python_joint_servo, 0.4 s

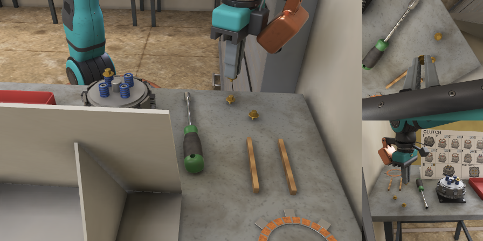R joints -39 3 102 0 75 -17, 541 394 106, 0 0 -100, -84 55 0, 9. Camera 1064 285 391, -79 2 -61, 3 100 0
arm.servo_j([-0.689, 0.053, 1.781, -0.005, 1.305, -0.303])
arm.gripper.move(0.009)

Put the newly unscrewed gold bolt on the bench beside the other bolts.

arm.servo_j([-0.705, 0.093, 1.872, 0.000, 1.175, 0.484])
arm.gripper.move(0.000)
